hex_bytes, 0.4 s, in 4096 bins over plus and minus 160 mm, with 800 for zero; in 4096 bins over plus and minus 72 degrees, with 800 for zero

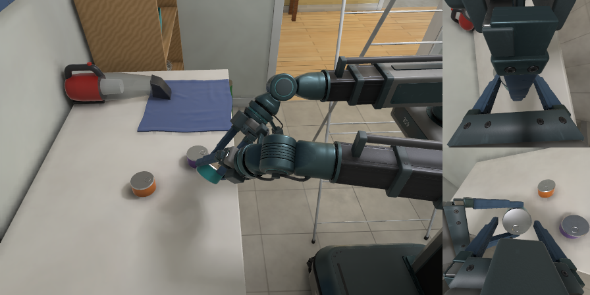R -18 563 527, -65 63 -43, -25 36 90, 80. L -32 577 517, -55 69 48, 77 64 -4, 65. Camera 696, -1 70 72, 100 2 0

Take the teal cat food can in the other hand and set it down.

7F47F88A27DA7CE8020007FF800800800800800504
